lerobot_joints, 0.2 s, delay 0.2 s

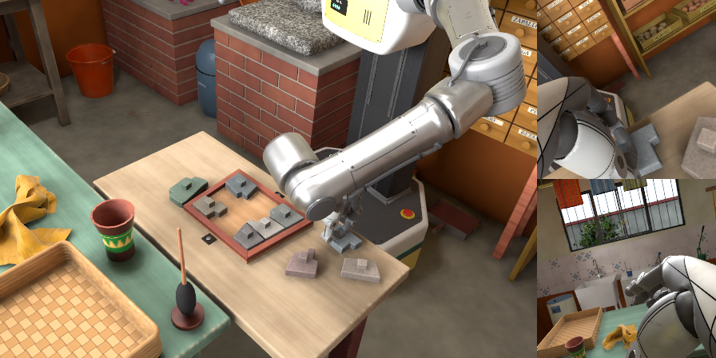R joints 40 60 -11 144 -138 68 -81, 512 -101 1009, 42 75 -52, 89 -23 39, 104, tips 9 -10 133, 25 112 135, 7 113 135, -11 113 131. L joints 69 66 -90 70 -72 102 25, 523 435 702, -2 13 -99, 99 14 0, 1, tips 18 -39 122, 19 -65 123, 7 -48 68, -11 -46 61. Torso joints 542. Camera 1040 878 1365, -47 -62 -63, -81 58 4
{"right_j1.pos": 40.4, "right_j2.pos": 60.1, "right_j3.pos": -10.9, "right_j4.pos": 143.9, "right_j5.pos": -137.5, "right_j6.pos": 67.9, "right_j7.pos": -81.2, "right_grip.pos": 100, "right_thumb_x.pos": 8.8, "right_thumb_y.pos": -10.0, "right_thumb_z.pos": 133.1, "right_index_x.pos": 24.9, "right_index_y.pos": 112.2, "right_index_z.pos": 134.9, "right_middle_x.pos": 6.5, "right_middle_y.pos": 112.7, "right_middle_z.pos": 135.3, "right_ring_x.pos": -11.4, "right_ring_y.pos": 113.1, "right_ring_z.pos": 131.3, "left_j1.pos": 69.2, "left_j2.pos": 66.3, "left_j3.pos": -90.0, "left_j4.pos": 69.8, "left_j5.pos": -71.5, "left_j6.pos": 101.8, "left_j7.pos": 24.7, "left_grip.pos": 1, "left_thumb_x.pos": 17.8, "left_thumb_y.pos": -38.9, "left_thumb_z.pos": 121.9, "left_index_x.pos": 18.5, "left_index_y.pos": -65.0, "left_index_z.pos": 123.1, "left_middle_x.pos": 7.1, "left_middle_y.pos": -48.2, "left_middle_z.pos": 68.3, "left_ring_x.pos": -10.7, "left_ring_y.pos": -45.6, "left_ring_z.pos": 60.6, "t1.pos": 541.7}

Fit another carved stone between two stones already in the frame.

{"right_j1.pos": 40.6, "right_j2.pos": 60.1, "right_j3.pos": -10.9, "right_j4.pos": 143.9, "right_j5.pos": -137.4, "right_j6.pos": 67.9, "right_j7.pos": -81.2, "right_grip.pos": 100, "right_thumb_x.pos": 8.8, "right_thumb_y.pos": -9.9, "right_thumb_z.pos": 133.1, "right_index_x.pos": 24.9, "right_index_y.pos": 112.2, "right_index_z.pos": 134.9, "right_middle_x.pos": 6.5, "right_middle_y.pos": 112.7, "right_middle_z.pos": 135.4, "right_ring_x.pos": -11.4, "right_ring_y.pos": 113.0, "right_ring_z.pos": 131.4, "left_j1.pos": 74.7, "left_j2.pos": 67.8, "left_j3.pos": -91.4, "left_j4.pos": 73.3, "left_j5.pos": -72.4, "left_j6.pos": 105.5, "left_j7.pos": 21.5, "left_grip.pos": 0, "left_thumb_x.pos": 18.5, "left_thumb_y.pos": -52.1, "left_thumb_z.pos": 116.5, "left_index_x.pos": 20.6, "left_index_y.pos": -52.0, "left_index_z.pos": 116.9, "left_middle_x.pos": 7.1, "left_middle_y.pos": -47.7, "left_middle_z.pos": 68.6, "left_ring_x.pos": -10.7, "left_ring_y.pos": -45.6, "left_ring_z.pos": 60.6, "t1.pos": 540.8}
